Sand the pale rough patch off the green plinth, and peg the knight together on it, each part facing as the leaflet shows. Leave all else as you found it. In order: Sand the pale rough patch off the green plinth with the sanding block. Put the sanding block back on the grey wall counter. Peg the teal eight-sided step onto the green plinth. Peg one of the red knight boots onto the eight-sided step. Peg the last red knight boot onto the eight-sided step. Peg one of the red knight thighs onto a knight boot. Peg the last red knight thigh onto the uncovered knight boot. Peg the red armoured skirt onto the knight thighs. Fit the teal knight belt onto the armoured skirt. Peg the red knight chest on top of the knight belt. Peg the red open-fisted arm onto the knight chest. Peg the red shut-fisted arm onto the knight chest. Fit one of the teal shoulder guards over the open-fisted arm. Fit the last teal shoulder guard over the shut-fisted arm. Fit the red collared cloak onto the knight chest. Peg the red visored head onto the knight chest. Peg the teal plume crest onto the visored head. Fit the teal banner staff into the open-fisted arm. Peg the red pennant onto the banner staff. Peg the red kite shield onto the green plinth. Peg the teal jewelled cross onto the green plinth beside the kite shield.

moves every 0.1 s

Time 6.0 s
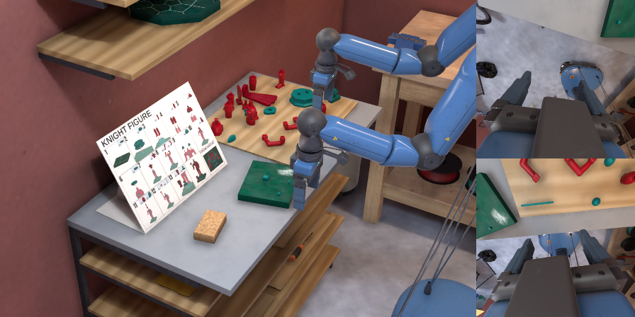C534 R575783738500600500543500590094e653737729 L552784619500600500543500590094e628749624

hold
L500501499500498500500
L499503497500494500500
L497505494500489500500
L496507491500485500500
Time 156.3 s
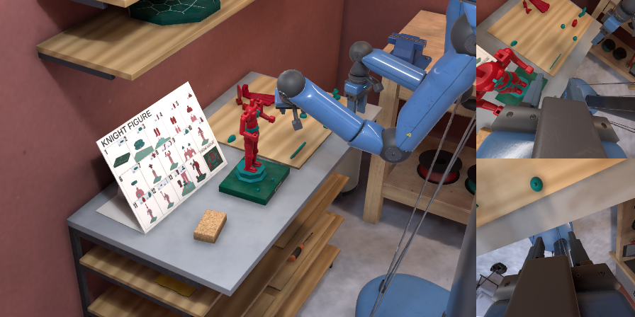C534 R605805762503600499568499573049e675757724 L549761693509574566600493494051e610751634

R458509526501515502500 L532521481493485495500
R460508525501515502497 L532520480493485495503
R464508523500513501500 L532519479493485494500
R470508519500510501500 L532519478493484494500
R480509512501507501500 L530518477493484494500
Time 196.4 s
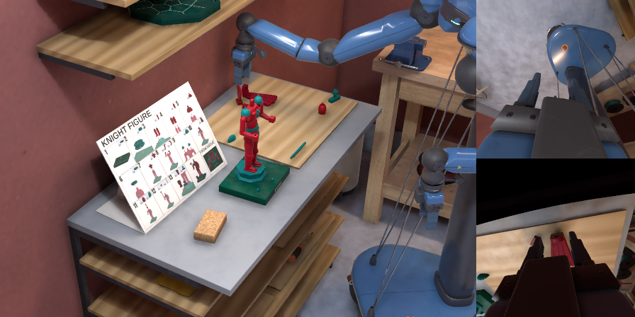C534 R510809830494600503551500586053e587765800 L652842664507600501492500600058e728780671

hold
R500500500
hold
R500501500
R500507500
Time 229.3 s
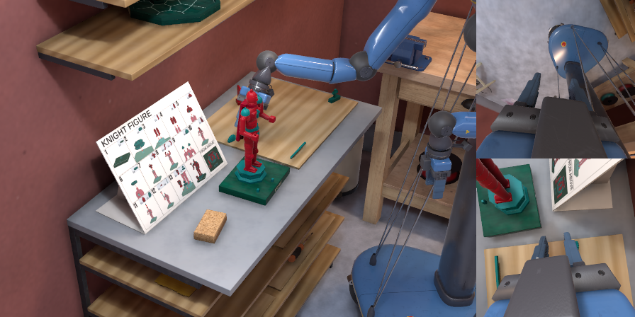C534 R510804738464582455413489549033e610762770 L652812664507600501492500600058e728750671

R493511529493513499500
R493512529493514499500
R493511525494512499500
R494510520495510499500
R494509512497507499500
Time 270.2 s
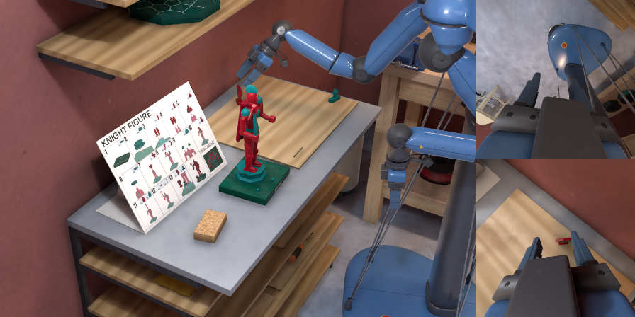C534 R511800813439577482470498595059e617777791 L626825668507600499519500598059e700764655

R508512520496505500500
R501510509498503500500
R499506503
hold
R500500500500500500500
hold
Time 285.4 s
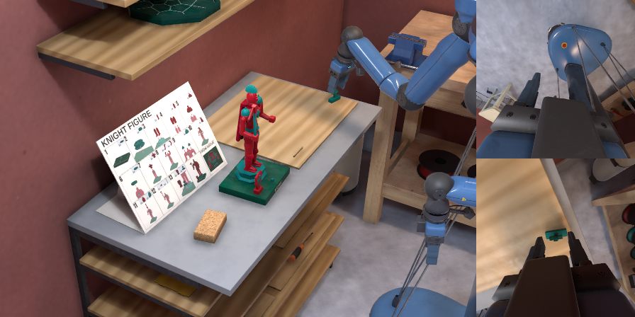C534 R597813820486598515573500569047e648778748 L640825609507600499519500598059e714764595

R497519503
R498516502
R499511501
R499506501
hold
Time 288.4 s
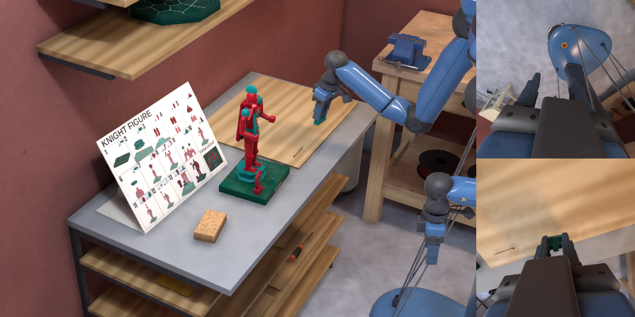C534 R575810764484598514564499577027e650785724 L640826609507600499519500598059e714764595

R483498452499497500500
R483498452499497500500
R483498452500496500500
R482498452500496500500
R482498452499497500500
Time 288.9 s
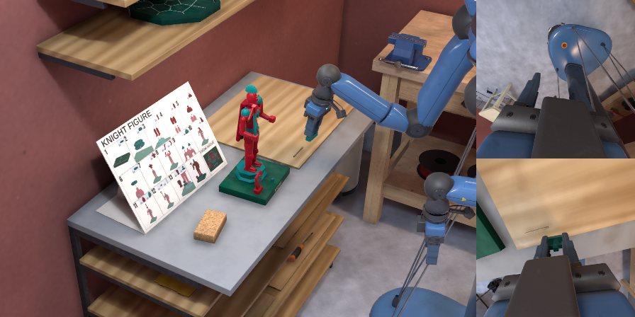C534 R566809737484598513558499581027e647785717 L640825609507600499519500598059e714764595

R483498452499497500500
R483497452499496500500
R483497452499496500500
R483498452500497500500
R483498452500497500500
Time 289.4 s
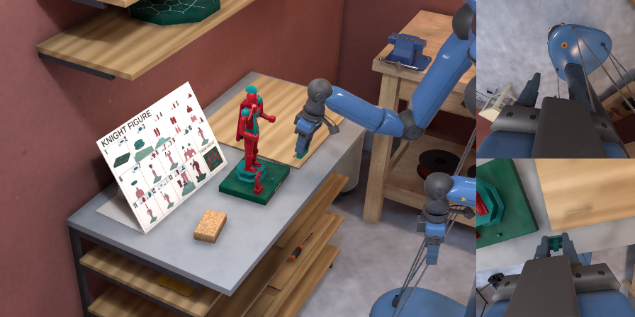C534 R556808710483598511553499585027e639782710 L640825609507600499519500598059e714764595

R481497453499496501500
R479497454499496501500
R473498459499496500500
R467499467500496500500
R464500483500497500500
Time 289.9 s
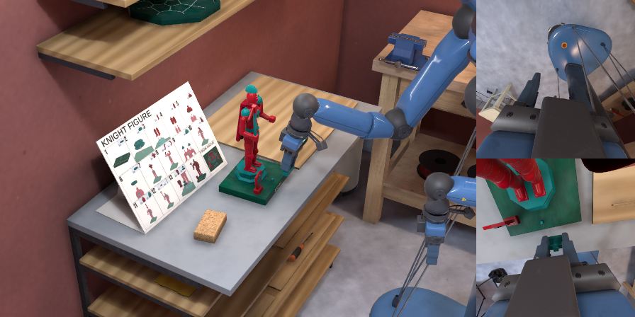C534 R542807686482598510547499588027e626775700 L640825609507600499519500598059e714764595

R466503499499497500500
R478508505499498501500
R491511504
R497507503
hold
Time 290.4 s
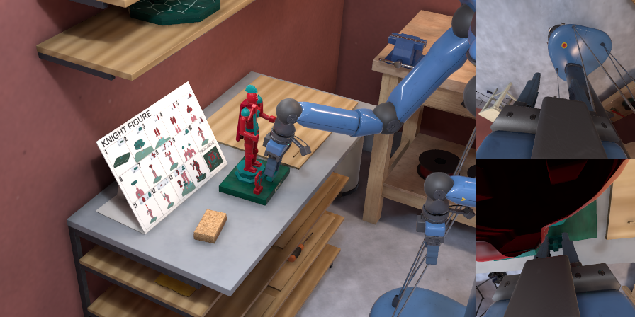C534 R532811686482598509545500590027e619770699 L640825609507600499519500598059e714764595

hold
R500500500
hold
R501502500
R502504500
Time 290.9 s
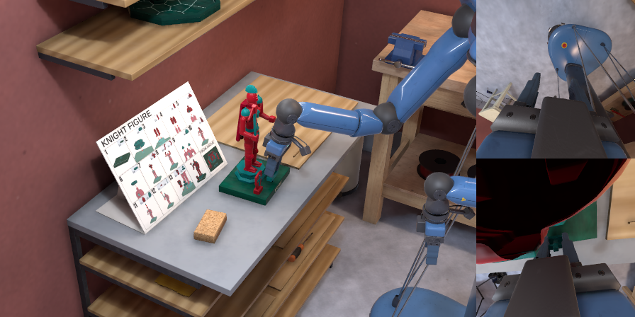C534 R532812686482598509545500590027e619770699 L640826609507600499519500598059e714764595

R502504500
R501504500
R500504500
R500504500
hold
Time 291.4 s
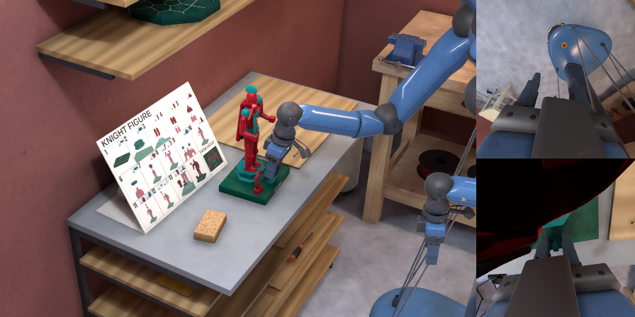C534 R532814686481598509545500590027e620771700 L640825609507600499519500598059e714764595

R501501500
hold
hold
R501503500
R501505500500500499512
R501504500
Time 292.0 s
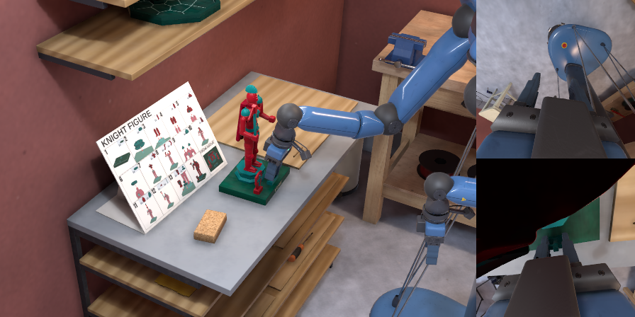C534 R532815686482598509545500590027e620771700 L640826609507600499519500598059e714764595

hold
hold
R500498500
R502488499
R504477495500500501519
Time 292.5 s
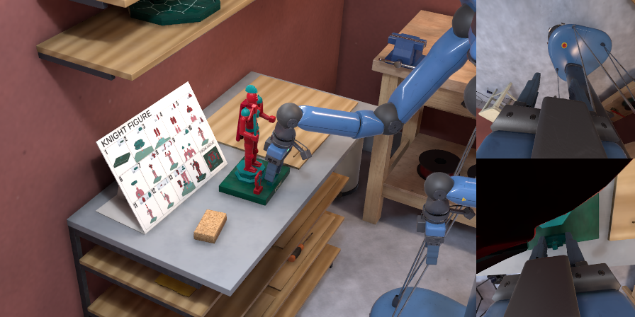C534 R533814686482598509545500590039e620771699 L640826609507600499519500598059e714764595

R508472481
R511473467500500500522
R512477458
R512482454500500499515
R512487452
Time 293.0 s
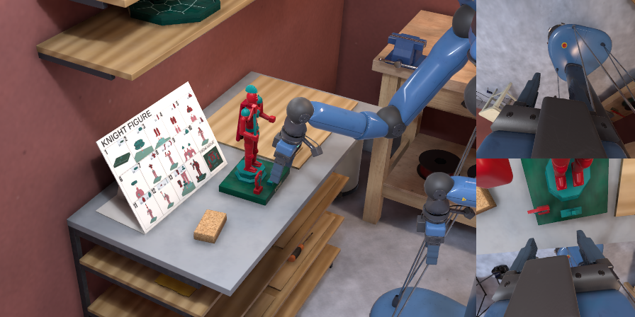C534 R539800668482598509544500590087e619769691 L640825609507600499519500598059e714764595

R512491453500500500505
R511495458
R509498465
R507499474
R505499483
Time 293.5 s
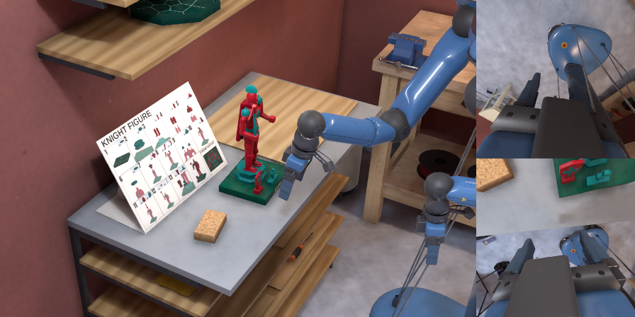C534 R544798647482598509545500590092e620765681 L640825609507600499519500598059e714764595

R502500492
R500500498
hold
hold
hold
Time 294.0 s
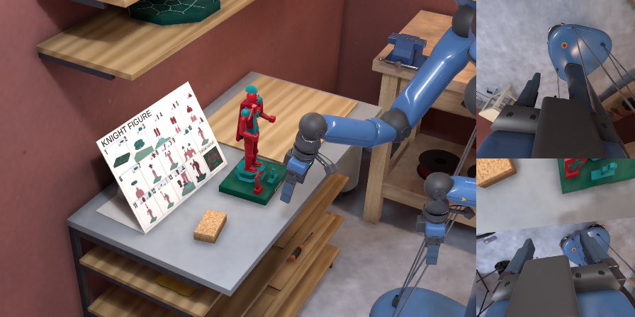C534 R545798645482598509544500590092e620764680 L640825609507600499519500598059e714764595

hold
hold
hold
hold
hold
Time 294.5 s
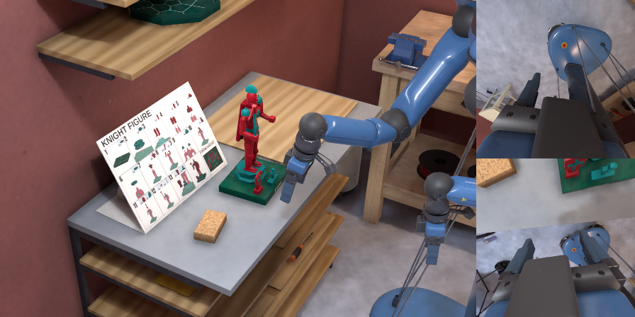C534 R545798644482598509544500590092e620765680 L640826609507600499519500598059e714764595

done
